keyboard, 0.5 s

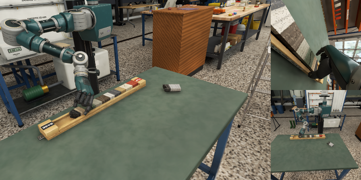R -258 461 665, -40 83 -40, 72 1 -70, 48, tips 15 4 125, 14 89 125, 6 43 71, -10 41 61, -22 39 55. Base. Camera 504, -1 49 87, 100 3 0

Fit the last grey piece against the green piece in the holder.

> d24 r57 w12 q7 index 1 1 0 middle 0 0 1 ring 0 0 2 little 0 1 2
